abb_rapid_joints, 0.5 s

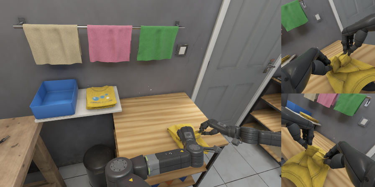R joints 73 62 -85 123 19 -31 74, 500 -126 87, 33 39 -86, 82 34 47, 0, tips 15 41 125, 22 52 126, 4 49 124, -12 47 122, -28 49 109. L joints 73 30 -88 122 4 -72 92, 488 -28 87, 41 -32 -86, -87 16 -47, 0, tips 14 -40 125, 22 -49 125, 3 -49 126, -13 -47 122, -28 -49 109. Torso joints 234. Base. Camera 62 390 731, 78 -24 -58, -25 -97 6
T_ROB_R: MoveAbsJ [72.7,62.0,-84.9,122.7,19.2,-30.9,74.2], vmax, fine, tool0;
T_ROB_R: g_MoveTo 0.0;
T_ROB_R: Set_thumb [15.3,40.6,124.6];
T_ROB_R: Set_index [22.5,51.9,126.2];
T_ROB_R: Set_middle [4.1,48.6,124.5];
T_ROB_R: Set_ring [-12.3,47.3,122.0];
T_ROB_R: Set_little [-27.8,49.1,109.4];
T_ROB_L: MoveAbsJ [72.6,29.6,-87.8,121.8,4.2,-72.1,92.2], vmax, fine, tool0;
T_ROB_L: g_MoveTo 0.0;
T_ROB_L: Set_thumb [14.2,-40.1,124.7];
T_ROB_L: Set_index [21.7,-49.3,125.3];
T_ROB_L: Set_middle [3.3,-49.4,126.0];
T_ROB_L: Set_ring [-12.5,-46.8,121.8];
T_ROB_L: Set_little [-27.8,-49.4,109.2];
Set_torso [234.4];
Set_base [0.0,0.0,0.0];

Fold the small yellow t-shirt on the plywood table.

T_ROB_R: MoveAbsJ [66.7,62.8,-81.3,124.0,10.9,-30.7,79.2], vmax, fine, tool0;
T_ROB_R: g_MoveTo 0.3;
T_ROB_R: Set_thumb [18.4,70.8,110.0];
T_ROB_R: Set_index [18.7,31.4,116.7];
T_ROB_R: Set_middle [4.6,41.9,120.8];
T_ROB_R: Set_ring [-12.3,48.1,121.9];
T_ROB_R: Set_little [-27.7,49.8,109.4];
T_ROB_L: MoveAbsJ [70.2,29.8,-88.5,122.9,-1.3,-73.1,94.1], vmax, fine, tool0;
T_ROB_L: Set_thumb [19.2,-71.2,109.5];
T_ROB_L: Set_index [18.9,-31.7,116.9];
T_ROB_L: Set_middle [5.0,-39.8,120.7];
T_ROB_L: Set_ring [-12.5,-47.6,121.8];
T_ROB_L: Set_little [-27.7,-50.1,109.2];
